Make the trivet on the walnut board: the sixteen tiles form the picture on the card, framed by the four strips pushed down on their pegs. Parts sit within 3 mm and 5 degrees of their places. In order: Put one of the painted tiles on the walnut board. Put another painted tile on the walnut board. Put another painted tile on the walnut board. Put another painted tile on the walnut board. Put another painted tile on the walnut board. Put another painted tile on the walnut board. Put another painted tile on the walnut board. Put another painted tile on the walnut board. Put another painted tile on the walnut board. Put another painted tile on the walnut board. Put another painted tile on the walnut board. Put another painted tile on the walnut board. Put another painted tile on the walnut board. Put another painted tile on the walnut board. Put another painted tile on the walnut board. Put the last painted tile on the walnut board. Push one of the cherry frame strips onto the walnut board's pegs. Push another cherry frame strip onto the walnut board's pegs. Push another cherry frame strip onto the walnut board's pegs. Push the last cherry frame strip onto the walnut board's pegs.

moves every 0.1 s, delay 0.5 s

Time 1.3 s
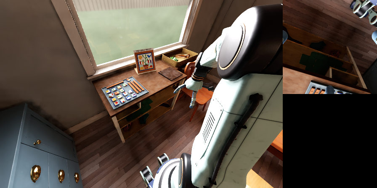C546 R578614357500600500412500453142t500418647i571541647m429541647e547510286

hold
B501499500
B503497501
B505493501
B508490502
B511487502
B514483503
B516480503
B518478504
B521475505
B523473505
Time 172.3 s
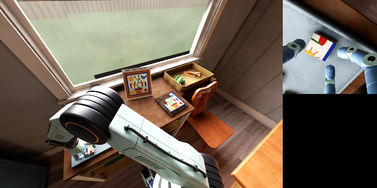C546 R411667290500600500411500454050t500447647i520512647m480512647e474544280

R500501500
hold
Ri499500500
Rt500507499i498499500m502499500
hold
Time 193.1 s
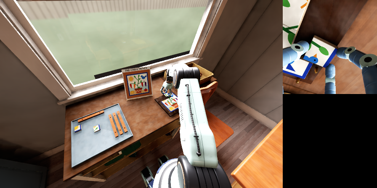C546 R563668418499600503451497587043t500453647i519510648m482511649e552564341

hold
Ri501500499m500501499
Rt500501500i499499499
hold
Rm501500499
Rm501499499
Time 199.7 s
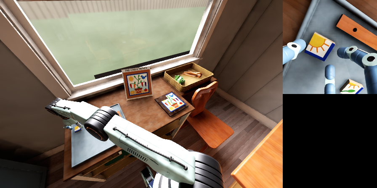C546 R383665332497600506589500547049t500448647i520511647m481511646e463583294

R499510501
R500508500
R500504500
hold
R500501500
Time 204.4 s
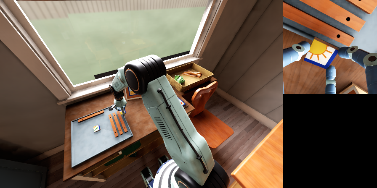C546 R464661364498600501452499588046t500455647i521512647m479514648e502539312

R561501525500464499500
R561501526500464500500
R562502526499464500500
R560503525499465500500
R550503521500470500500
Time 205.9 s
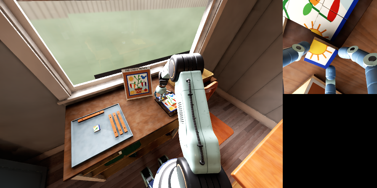C546 R544663395500600497412498452046t500455647i521512647m479514648e541544330

R499506501503501501500
R499506500
R500505500
R500505500
R500505500
R501504499
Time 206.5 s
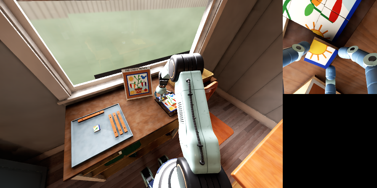C546 R544664396500600498412499452046t500455647i521512647m479514648e541544330

R501503499
R501503498
R501503498
R501504499
R500504500
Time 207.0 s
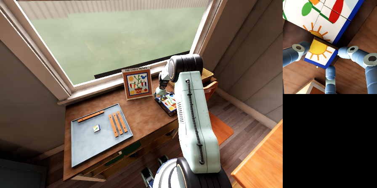C546 R544667396499600499412499452046t500455647i521512647m479514648e541546331

R500502500
hold
hold
Rt500493500i498499500m501497499
Rm501496499
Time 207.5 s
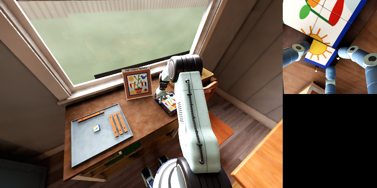C546 R544668395499600499412499452046t500455647i521512647m479514648e541546332

Rt500493500
Rt500494500i499499500
Rt500498500m501500500
Ri501500500m500501500
Rt500502500
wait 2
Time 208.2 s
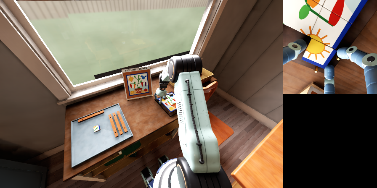C546 R544669395499600499412499452048t500448647i519511647m480510647e541546332

R499488499
R498477499500501500500
R495481497500504500500
R489493494500508500500
R479498490500515500500
R468498483499523500500
R455498476499533500500
R446498472500540500500
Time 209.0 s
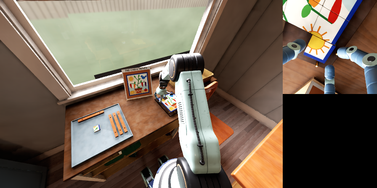C546 R544663395499600499412499453049t500448647i520511647m480511647e541543330

R443498470500542500500
R443499470499542500500
R442499470499543500500
R442500470499543500500
R442500470499543500500
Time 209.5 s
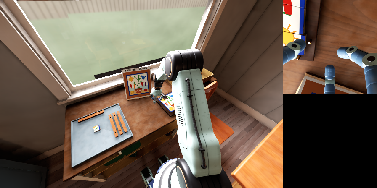C546 R529661387499600499401499488049t500448647i520511647m480511647e534538325

R442501470500543501500
R441502470500543501500
R442502470499543501500
R442502470499543500500
R441503470500543500500
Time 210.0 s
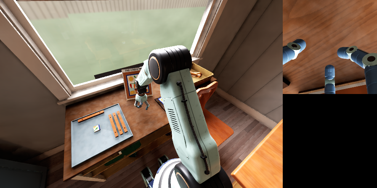C546 R498661371500600500422500563049t500448647i520511647m480511647e519534316

R441504470500543501500
R441504469500544501500
R443504470500543501500
R443505471500542501500
R451505474500537501500
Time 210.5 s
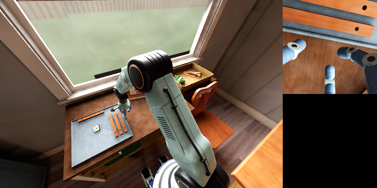C546 R465661355501600500492500600049t500448647i520511647m480511647e504535309

R462504480500529500500
R474503487500520501500
R482503491500513501500
R490501495500508501500
R495501497500504500500
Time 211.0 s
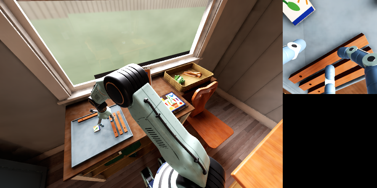C546 R431664337500600500571500570049t500448647i520511647m480511647e485545301

hold
hold
hold
R500506500
R500511500500500501500
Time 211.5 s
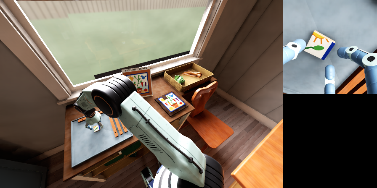C546 R420665332500600500588500547049t500448647i520511647m480511647e480549299

R501512500
R501510500
R500507500
R499504500
R500502500
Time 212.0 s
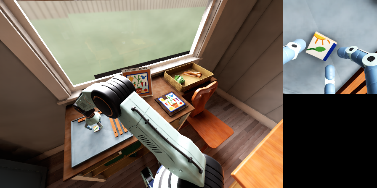C546 R419666332500600500589500546049t500448647i520511647m480511647e479550299

R500501500
hold
hold
Rt500507499i498499500m502499500
hold
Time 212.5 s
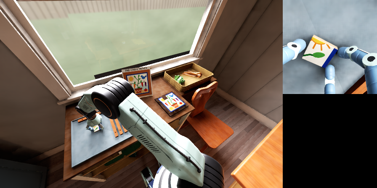C546 R419671332500600500589500546049t500448647i520511647m480511647e478552300

Rt500507499
Rt500506500i498499500
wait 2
Ri499498500
Ri499497500
hold
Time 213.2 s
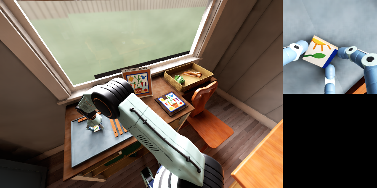C546 R419671332500600500589500546045t500453646i519511647m481511647e478552300

Ri500497500
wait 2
R500495500
R500489500
R500485500
R500484500
R500490500
R500497500
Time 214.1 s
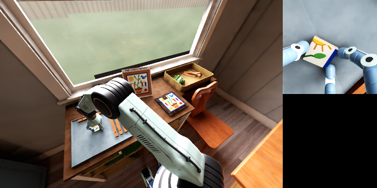C546 R419671332500600500589500546044t500454647i519511648m481512647e478552300

hold
hold
R505499503500498500500
R511498507500496500500
R521497514500493500500
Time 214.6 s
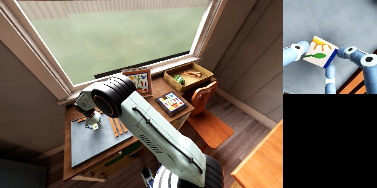C546 R419665332500600500589500546044t500454647i519511648m481512647e480548299

R531496520500489500500
R542496527500485500500
R552496533500482500500
R557496535500481500500
R557496535500481500500
R556497535500480500500
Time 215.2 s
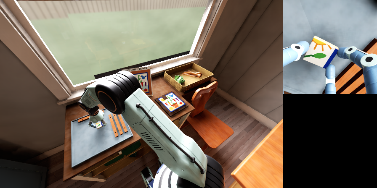C546 R426664336499600500585500553044t500454647i519511648m481512647e483546300

R555498534500480500500
R557498535500480500500
R556498535501481500500
R554498535501481499500
R555499535500480499500
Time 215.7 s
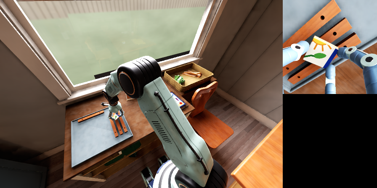C546 R455662354498600500562501579044t500454647i519511648m481512647e498538308

R555500535500480500500
R555500535501481500500
R556500535501480500500
R556500534501480500500
R556501535501481500500
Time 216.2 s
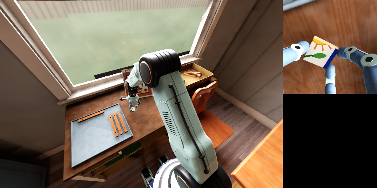C546 R487661373498600500528501596044t500454647i519511648m481512647e513536316

R556502535501481500500
R556502535501480500500
R554502534501481499500
R546502529501484499500
R536503523501487500500
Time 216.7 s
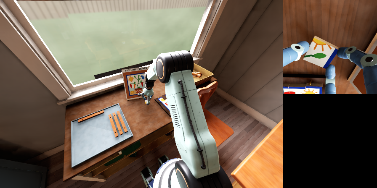C546 R518661391497600499492501600044t500454647i519511648m481512647e528540325

R525502516501490500500
R516502510501494500500
R510501506501497499500
R505501503500498499500
hold
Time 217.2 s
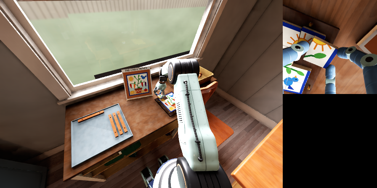C546 R546662409497600499459500591044t500454647i519511648m481512647e542551335

hold
hold
R500504500501501500500
R500509500
R500511500
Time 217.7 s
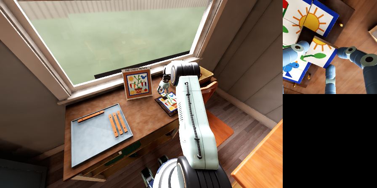C546 R553663413497600499451499587044t500454647i519511648m481512647e547557338

R500511500
R500508500
R500505500500500501500
hold
R500501500500500500500
hold
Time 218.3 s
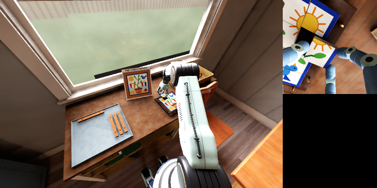C546 R553666413497600500451499587044t500454647i519511648m481512647e547558339

hold
Rt500494500i502501499m498499499
Rt500493500m497499499
Rt500493500m497498499
Rt500496500i500500499m499500500
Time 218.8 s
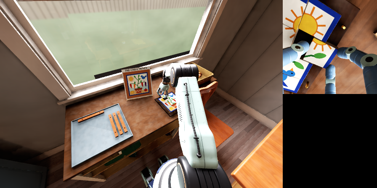C546 R553669413497600500451498587044t500454647i519511648m481512647e547560339

Rt500499500
Rt500501500m501501501
Rt500502500
Rm501500500
hold
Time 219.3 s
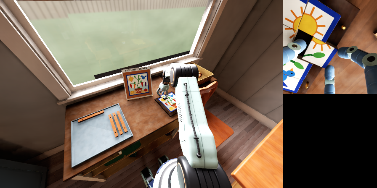C546 R553669413497600500451499587050t500448647i521512647m479511646e547560339

hold
R500499501494499495500
R500498500488499490500
R501500497487499490500
R504500494489500492500
R506500492493500495500
R506500492
R505500493
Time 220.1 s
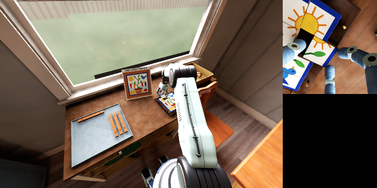C546 R553668413502600494451506587049t500448647i520512646m480511647e546562340

R503500495
R502500498
hold
R500500500i500499501
Ri498499500
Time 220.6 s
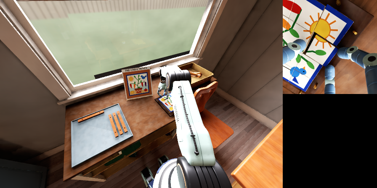C546 R556668409511597480452523585049t500448647i520512646m480511647e545569343

R500499500i498498501
R499496501
R499492502
R499485501i500499499
R499481500i501501499
R499486499501504499500
R499495499502508498500
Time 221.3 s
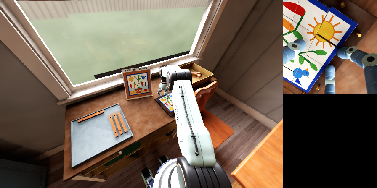C546 R556668408511597480452523585049t500448647i519511647m480511647e545568342

R499499497505515497500
R498499495508523495500
R496498493511532493500
R495499492514539492500
R495499492515541494500
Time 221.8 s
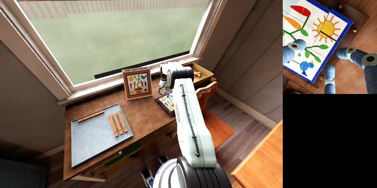C546 R556660409512598481457522588049t500448647i519511646m480511647e544563341

R495499492516541496500
R495500491517543497500
R495501491516541498500
R496501493514534499500
R497501494512528500500
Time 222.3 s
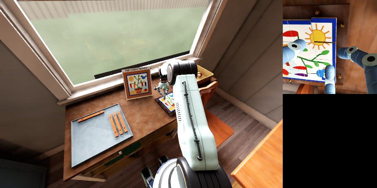C546 R554660406516599493511505599049t500448647i519511646m480511647e542554336

R498500496509520500500
R499500498505513500500
R499501499503507501500
R499501499502504501500
hold
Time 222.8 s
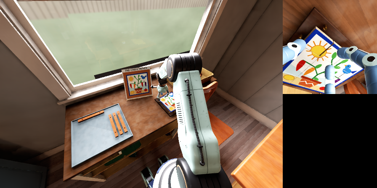C546 R552660402521597509573478565049t500448647i519511646m480511647e538544330

hold
hold
R501505500
R501510500
R500511500
